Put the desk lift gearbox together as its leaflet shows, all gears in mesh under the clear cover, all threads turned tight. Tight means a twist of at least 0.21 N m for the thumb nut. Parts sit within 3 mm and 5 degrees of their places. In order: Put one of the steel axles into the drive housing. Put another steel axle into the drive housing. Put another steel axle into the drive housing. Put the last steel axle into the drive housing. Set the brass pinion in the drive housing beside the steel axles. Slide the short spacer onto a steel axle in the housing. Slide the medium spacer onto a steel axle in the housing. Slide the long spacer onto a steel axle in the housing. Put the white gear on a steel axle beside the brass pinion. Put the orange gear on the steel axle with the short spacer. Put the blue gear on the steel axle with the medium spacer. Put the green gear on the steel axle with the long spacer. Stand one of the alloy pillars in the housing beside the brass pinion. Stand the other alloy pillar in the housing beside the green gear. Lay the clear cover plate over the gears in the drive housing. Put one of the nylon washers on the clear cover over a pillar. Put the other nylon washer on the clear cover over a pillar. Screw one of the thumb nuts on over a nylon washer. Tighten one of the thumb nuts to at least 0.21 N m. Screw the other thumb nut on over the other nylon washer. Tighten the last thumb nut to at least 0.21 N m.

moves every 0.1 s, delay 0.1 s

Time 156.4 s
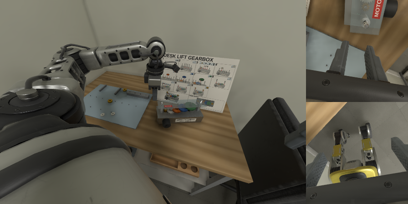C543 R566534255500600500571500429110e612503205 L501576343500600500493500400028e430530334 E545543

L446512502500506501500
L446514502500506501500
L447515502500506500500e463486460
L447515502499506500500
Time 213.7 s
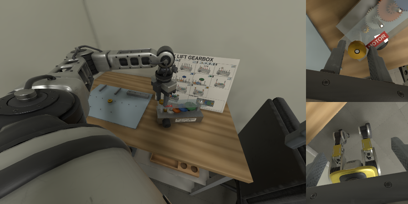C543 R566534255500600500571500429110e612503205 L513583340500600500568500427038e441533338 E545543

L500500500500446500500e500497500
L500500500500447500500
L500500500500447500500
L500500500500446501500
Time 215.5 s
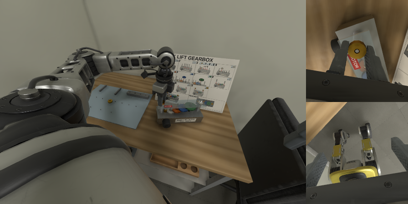C543 R566534255500600500571500429110e612503205 L513583340500600500552500585028e441534338 E545543

L500500500500554500500
L500500500500554500500
L500500501500554500500
L500500501500554500500
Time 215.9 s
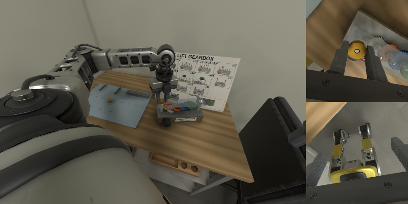C543 R566533255500600500571500429110e612502205 L513581340500600500597500523028e441531338 E545543

L500500501500554500500
L500500501500554500500e500496500
L500500501500554500500
L500500501500554499500
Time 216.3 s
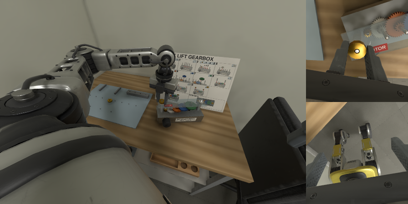C543 R566533255500600500571500429110e612503205 L513582340500600500584500446028e441532338 E545543

L500500500500555499500
L500500500500555500500
L500500500500554500500
L501500500500554500500
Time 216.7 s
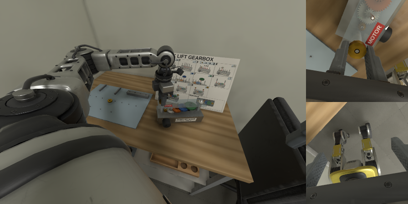C543 R566534255500600500571500429110e612503205 L513582340500600500519500402028e441532338 E545543

L501500500500554500500
L501500500500554500500e499498500
L500500500500555500500
L500500500500555500500
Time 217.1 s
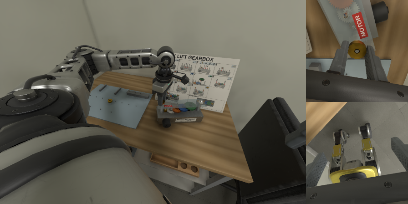C543 R566534255500600500571500429110e612503205 L513583340500600500443500418028e441533338 E545543

L500500500500555500500
L500500500500552500500
L500500500499533500500
hold
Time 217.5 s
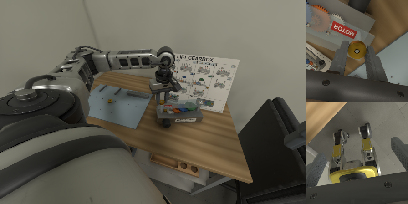C543 R566534255500600500571500429110e612503205 L513583340500600500402500479028e441533338 E545543

L500500500500502500500
hold
L500500500500504500500
L500500500500520500500
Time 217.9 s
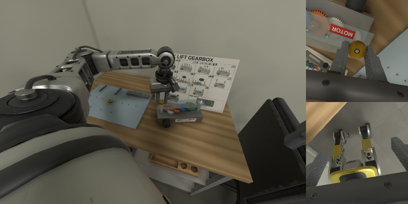C543 R566534255500600500571500429110e612503205 L513583340500600500401500483027e441533338 E545543

L500500500500538500500
L500500500500547500500e501496501
L500500500500545500500
L500500500500528500500
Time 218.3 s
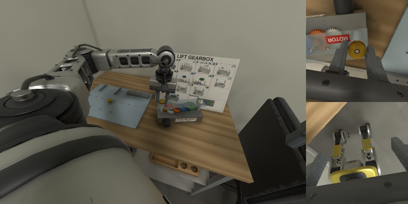C543 R566533255500600500571500429110e612502205 L513582340500600500406500535030e441531338 E545543

L500500500500511500500
hold
hold
L500500500500500500510
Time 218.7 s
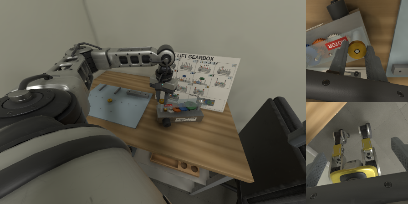C543 R566533255500600500571500429110e612502205 L513581340500600500414500551028e441530338 E545543

hold
hold
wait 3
L499492500
L496484501500498500503
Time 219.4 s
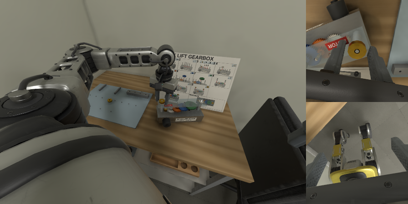C543 R566533255500600500571500429110e612502205 L513581340500600500414500551038e441530338 E545543

L485482506500492500500
L472486511500484500500
L460493515500474500500
L452501518500467500500
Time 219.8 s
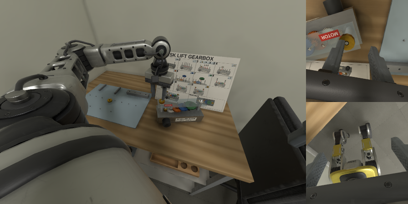C543 R566533255500600500571500429110e612502205 L506575343500600500408500540041e435528336 E545543

L449507519500465500500
L450509519500464500500
L451511519500464501500
L450512519500464501500
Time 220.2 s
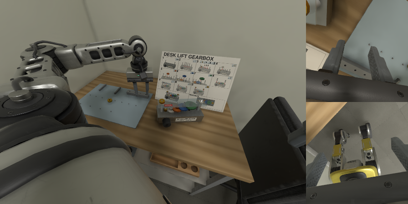C543 R566533255500600500571500429110e612502205 L485577350501600500401501490041e417527326 E545543

L450512519500464500500
L450512518500464500500
L451512518500465500500
L451512519500465501500
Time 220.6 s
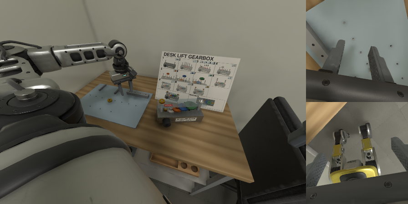C543 R566533255500600500571500429110e612502205 L464582359500600500420500440041e406524315 E545543

L452513519500465501500
L453515518500465500500
L457518516501467500500
L463521513501471501500
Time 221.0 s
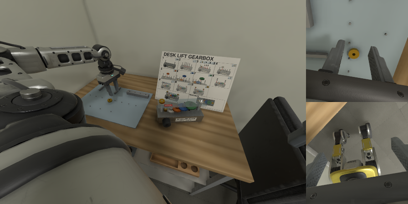C543 R566533255500600500571500429110e612502205 L443588366500600499462500408041e402521308 E545543

L476521509500481501500
L488518505500491500500
L497511502e500503501
Le499503499
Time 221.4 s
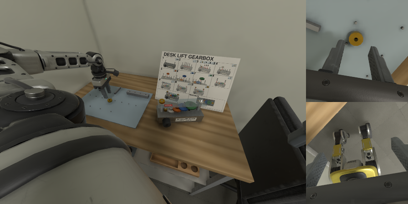C543 R566533255500600500571500429110e612502205 L432596371500600500491500400041e402521308 E545543

hold
L500500500
L500500500
L500506500500499500500
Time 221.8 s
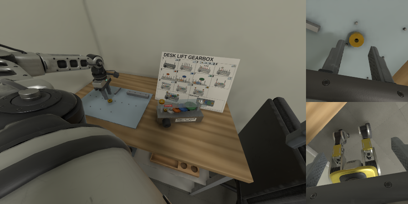C543 R566534255500600500571500429110e612502205 L431598371500600500491500400041e402523308 E545543

L500512500500498500500
L500518500
L500521500500499500500
L500518500
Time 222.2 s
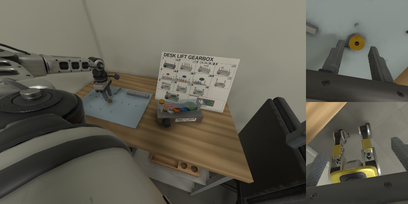C543 R566533255500600500571500429110e612502205 L431603371500600500493500400041e403523309 E545543

L500513500
hold
L500502500
hold
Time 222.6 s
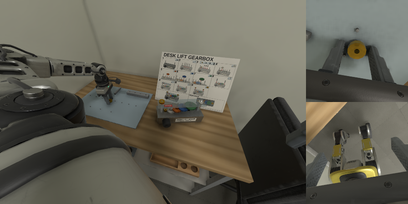C543 R566533255500600500571500429110e612502205 L431609371500600500493500400041e404524311 E545543

L500500500500500500460
hold
hold
hold
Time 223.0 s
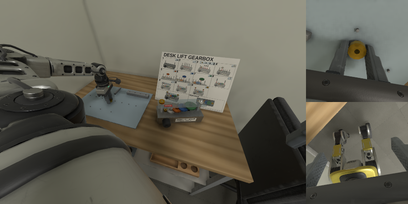C543 R566533255500600500571500429110e612502205 L431609371500600500493500400029e404524311 E545543

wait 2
L500492500
L501484500
L504477499
L510475498500497500500
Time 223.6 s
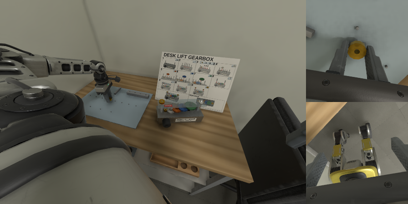C543 R566533255500600500571500429110e612502205 L432604371500600500494500400029e403523310 E545543

L524476495500487500500
L536478492500476500500
L545480490500469500500e506507510
L548483490500467500500
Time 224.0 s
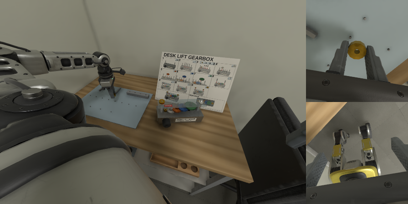C543 R566533255500600500571500429110e612502205 L443594368500600500518500402029e403522310 E545543

L549484490500467500500
L549485489499466500500
L549484489499466500500
L549484490500466500500
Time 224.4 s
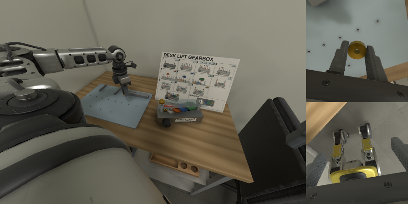C543 R566534255500600500571500429110e612502205 L465587364500600500563500422029e408525317 E545543

L549484490500466500500
L549485490500466500500
L550485489500466500500
L550486489500466499500
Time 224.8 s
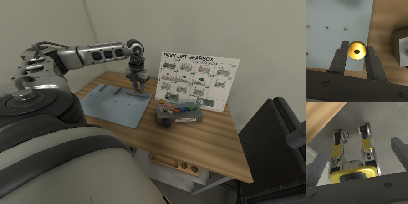C543 R566534255500600500571500429110e612502205 L486580359500600500593500462029e419527327 E545543

L550488489500466499500
L550490489500466500500e540500520
L550491490500467500500e544498518
L551492490500467500500e546499515
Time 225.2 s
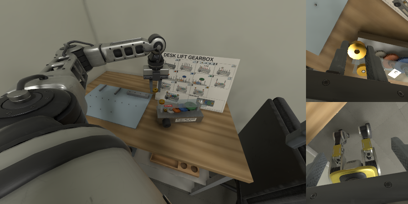C543 R566534255500600500571500429110e612503205 L508575354500600500599500511029e436529336 E545543

L551495489500466500500e548500512
L551497489500466500500
L551497489500466499500
L551497489500466499500
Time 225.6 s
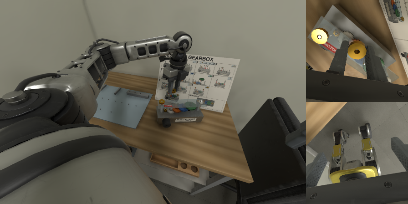C543 R566534255500600500571500429110e612503205 L530573350500600500582501557029e456529342 E545543

L551497489501466500500
L551498489501468500500
L549500489500472499500
L543503490500478499500
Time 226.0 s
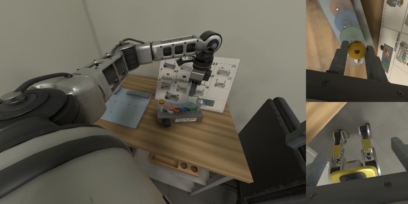C543 R566534255500600500571500429110e612503205 L552572345500600500546500589029e478528341 E545543

L529509494500487500500
L515512497
L505509499
hold
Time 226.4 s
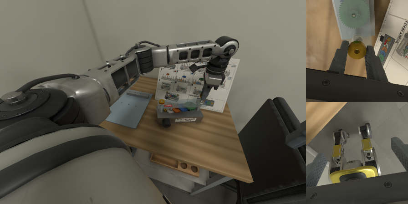C543 R566534255500600500571500429110e612503205 L563576343500600500530500595029e491529337 E545543

hold
hold
L500504500
L500508500
L500509500
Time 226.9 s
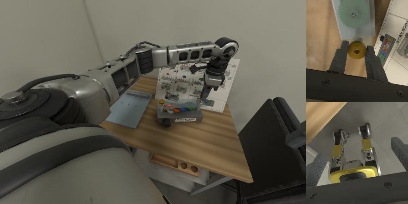C543 R566534255500600500571500429110e612503205 L563577343500600500531500595029e491530337 E545543

L500507500
L500507500
L499507500
hold
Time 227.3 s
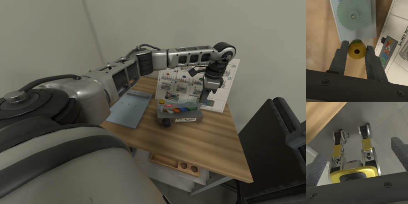C543 R566534255500600500571500429110e612503205 L563581343500600500531500595029e491532337 E545543

hold
L500502500500522500500
L500502500500545500500
L500502500500555500500
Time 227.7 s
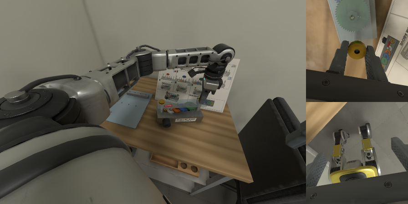C543 R566534255500600500571500429110e612503205 L563581343500600500542500591029e491532337 E545543

L500502500500556500500
L500502500500556500500
L500502500500556499500
L500502501500556499500
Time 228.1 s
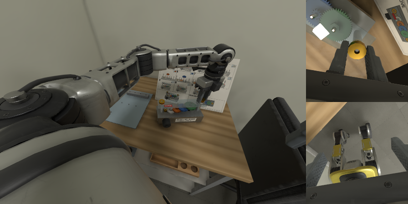C543 R566534255500600500571500429110e612503205 L563581343500600500595500532029e491531337 E545543

L500502501500556500500
L500501501500555500500
L500501500500555500500
L500502500500556500500
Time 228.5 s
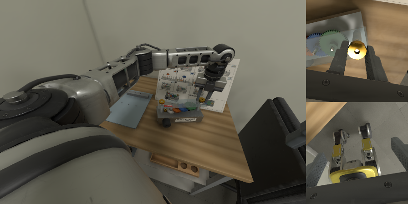C543 R566534255500600500571500429110e612503205 L563581343500600500588500453029e491531338 E545543

L500502500500556500500
L500502500500556500500
L500502500500556500500
L500502500500556500500
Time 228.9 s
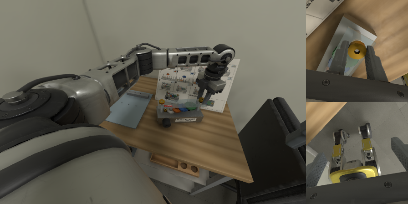C543 R566534255500600500571500429110e612503205 L563581343500600500525500403029e491530337 E545543

L500502500500555500500
L500502500500555500500
L500501500500556500500
L500501500500556500500
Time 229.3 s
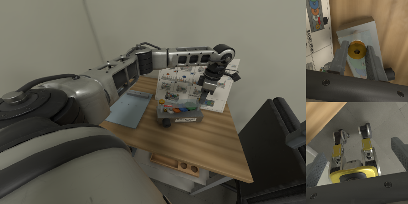C543 R566534255500600500571500429110e612503205 L563581343500600500447500415029e491530337 E545543

L500501500500555500500
L500502500500555500500
L500502500500555500500
L500502500499555500500
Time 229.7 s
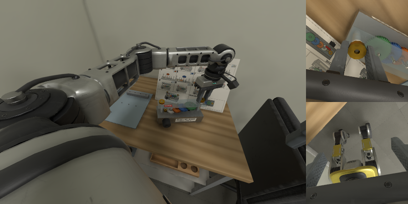C543 R566534255500600500571500429110e612503205 L563582343500600500402500481029e491530338 E545543

L500502500499555500500
L500502500500556500500
L500502500500556500500
L500501500500555500500
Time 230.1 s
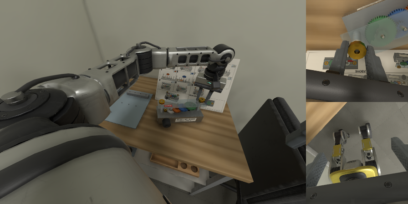C543 R566534255500600500571500429110e612503205 L563582343500600500419500559029e491529338 E545543

L500502500500551500510
L500502500500532500509
L500500500500508500500
L500498500500480500500
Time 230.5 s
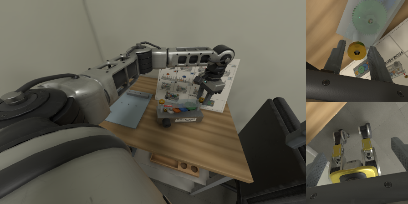C543 R566534255500600500571500429110e612503205 L563582343500600500475500597038e491529337 E545543

L500497500500458500500
L500498501500448500500
L500499500500446500500e501498500
L500500500500446500500
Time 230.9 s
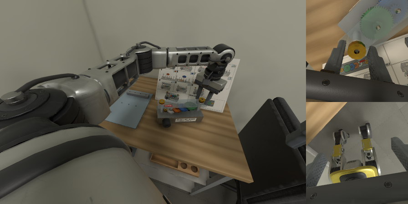C543 R566534255500600500571500429110e612503205 L563581343500600500432500573038e491529338 E545543

L500500500500447500500
L500501500500447500500
L500500500500446500500
L500500500500446500500
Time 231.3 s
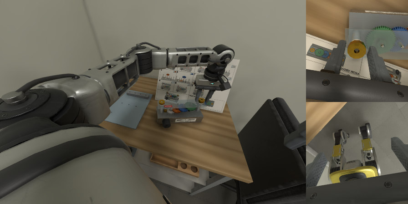C543 R566534255500600500571500429110e612503205 L563582343500600500400500502038e491530337 E545543

L500500500500447500500
L500501500500447500500
L500500500500446500500
L500500500500446500500
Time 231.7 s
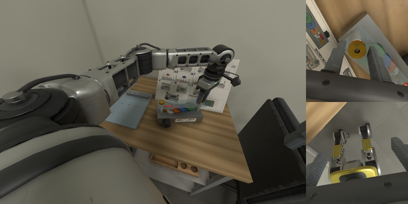C543 R566534255500600500571500429110e612503205 L563582343500600500429500430038e491531337 E545543

L500500500500446500500e500496501
L500500500500446500500
L500499500500447500500
L500499500500447500500
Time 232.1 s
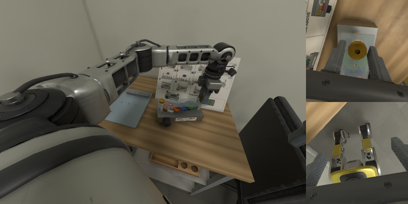C543 R566532255500600500571500429110e612502205 L563580343500600500501500400038e490528338 E545543

L500501500500446501500
L500501500500446501500
L500500500500447500500
L500500500500447500500
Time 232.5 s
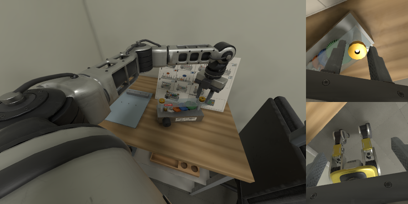C543 R566532255500600500571500429110e612502205 L563580343500600500572500431038e491528337 E545543

L500500500500446500500
L500500500500446500500
L500500500500447500500
L500500500500447500500
